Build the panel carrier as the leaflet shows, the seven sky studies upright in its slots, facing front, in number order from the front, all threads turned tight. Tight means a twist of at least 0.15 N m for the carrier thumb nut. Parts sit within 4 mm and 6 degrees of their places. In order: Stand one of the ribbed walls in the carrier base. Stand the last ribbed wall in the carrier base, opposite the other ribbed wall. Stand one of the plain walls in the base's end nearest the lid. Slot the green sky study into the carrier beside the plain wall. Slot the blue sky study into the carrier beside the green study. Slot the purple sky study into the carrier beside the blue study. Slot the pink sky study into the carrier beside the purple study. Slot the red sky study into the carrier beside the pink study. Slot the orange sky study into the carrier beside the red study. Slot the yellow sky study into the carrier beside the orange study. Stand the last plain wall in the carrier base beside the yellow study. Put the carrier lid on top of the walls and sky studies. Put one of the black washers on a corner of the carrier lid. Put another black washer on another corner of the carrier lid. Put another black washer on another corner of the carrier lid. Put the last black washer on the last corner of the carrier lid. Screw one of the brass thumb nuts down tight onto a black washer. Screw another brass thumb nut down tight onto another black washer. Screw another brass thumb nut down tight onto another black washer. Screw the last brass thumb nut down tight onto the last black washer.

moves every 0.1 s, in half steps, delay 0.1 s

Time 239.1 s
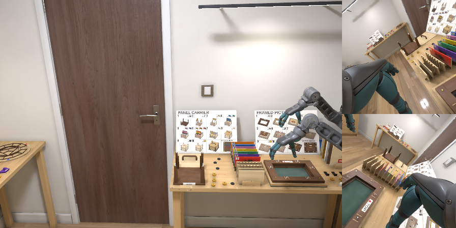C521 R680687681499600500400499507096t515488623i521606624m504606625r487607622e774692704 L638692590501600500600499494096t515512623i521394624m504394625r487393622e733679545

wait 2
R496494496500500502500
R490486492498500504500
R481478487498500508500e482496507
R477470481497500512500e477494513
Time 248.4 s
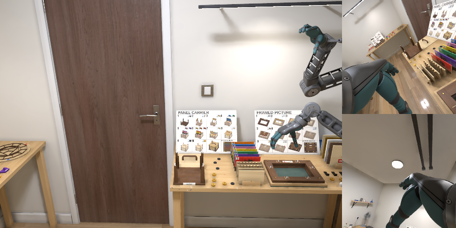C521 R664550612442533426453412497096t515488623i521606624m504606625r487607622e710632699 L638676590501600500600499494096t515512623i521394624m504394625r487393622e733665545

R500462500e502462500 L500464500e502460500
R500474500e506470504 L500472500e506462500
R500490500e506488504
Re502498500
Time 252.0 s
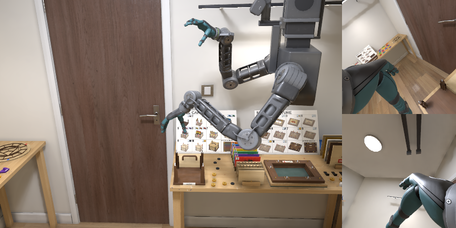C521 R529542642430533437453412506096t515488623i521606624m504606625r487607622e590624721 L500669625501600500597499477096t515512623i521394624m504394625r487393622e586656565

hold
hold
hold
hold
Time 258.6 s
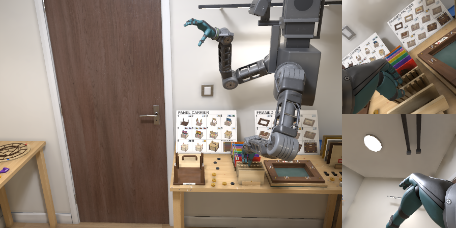C521 R529542642430533437453412506096t515488623i521606624m504606625r487607622e590623721 L607725632501600509494509401017t515469624i521438625m504437625r488437622e609644521

L498518500
L498512500
hold
hold
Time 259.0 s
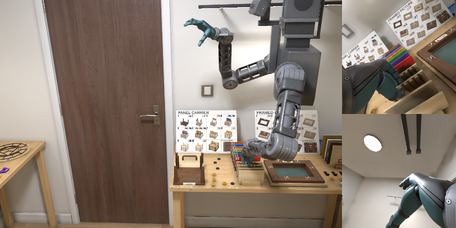C521 R529542642430533437453412506096t515488623i521606624m504606625r487607622e590623721 L607728632501600509494509401017t515469624i521438625m504437625r488437622e609645522

Lt500494500i500504500m500505500r500505500
hold
Li500505500m500505500r500505500
Lt500499500i500505500m500505500r500505500
Lt500498499i500501500m500501500r500505500
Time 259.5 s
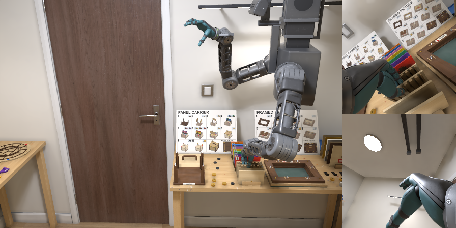C521 R529542642430533437453412506096t515488623i521606624m504606625r487607622e590623721 L607728632501600509494509401009t515465625i521441625m504441626r488441622e609645522

Lt501494498m500500499r500501499
Li500500499r500502499
hold
Lt501495499r500501500
Lm500501500
Lr501502499
L500500502498498500500t500496499
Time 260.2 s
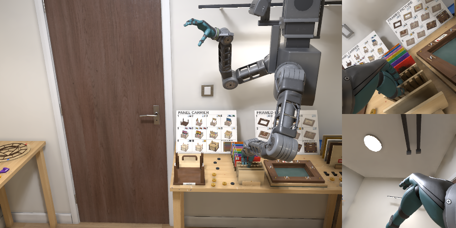C521 R529542642430533437453412506096t515488623i521606624m504606625r487607622e590623721 L607728632501600509494509401009t515465625i521442625m504441625r487442622e609645522

L500496504492498500500
L500492508486498501500
L500486506488498501500
L500476504492500500500
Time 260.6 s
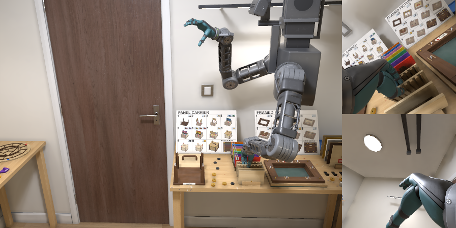C521 R529542642430533437453412506096t515488623i521606624m504606625r487607622e590623721 L607727632500600502495502400009t515465625i521442625m504442625r488442622e610647524

L492462500496500500500
L478452501
L456440503
L436428504r499500500
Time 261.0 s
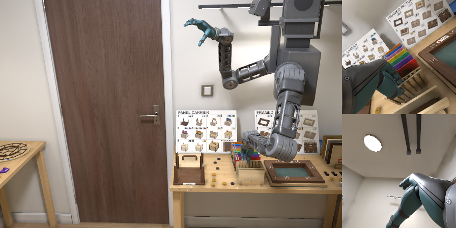C521 R529542642430533437453412506096t515488623i521606624m504606625r487607622e590623721 L604719633500600500495500400009t515465625i521441625m504442625r488443622e606644523

L424422504
L420422505500498500500
L418426505498490500500
L416430507498482500500
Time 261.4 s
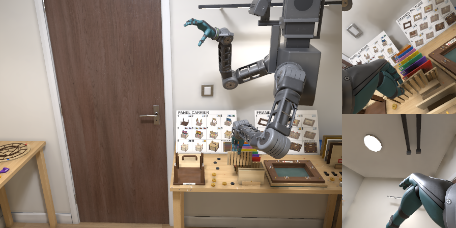C521 R529542642430533437453412506096t515488623i521606624m504606625r487607622e590624721 L588703634500600500496500400009t515465625i521441625m504442625r487443622e597639523

L416442507500472500500
L416454507500464502500
L420472507500460502500
L422484507500460502500
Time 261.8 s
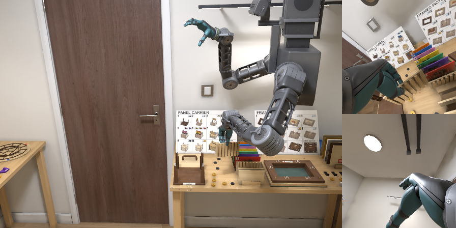C521 R529542642430533437453412506096t515488623i521606624m504606625r487607622e590624721 L572692635500600499514499401009t515465625i521441625m504442625r487443622e594637524

L426494506500460502500
L426496506498460502500
L426498508498460502500
L426496506498462504500
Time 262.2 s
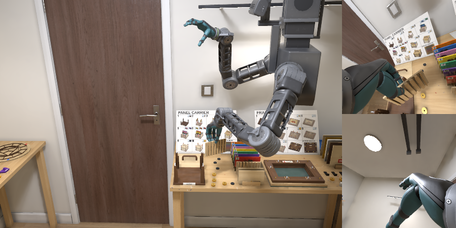C521 R529542642430533437453412506096t515488623i521606624m504606625r487607622e590623721 L554690636499600498546499411009t515465625i521441625m504442625r487443622e592642531

L426496506500462504500
L426498506500460502500
L426498506500460502500
L426496506498462502500e478514543
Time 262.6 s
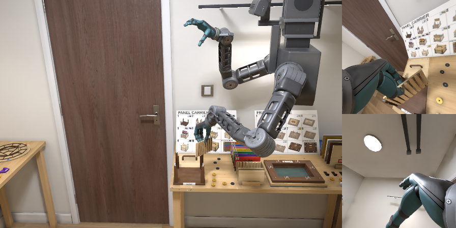C521 R529542642430533437453412506096t515488623i521606624m504606625r487607622e590623721 L540690637498600497567499425009t515465625i521441625m504442625r487443622e590646536

L426496506498462502500e477512547
L426496506498460504500e479512551
L428498508500460504500
L426498506500462502500
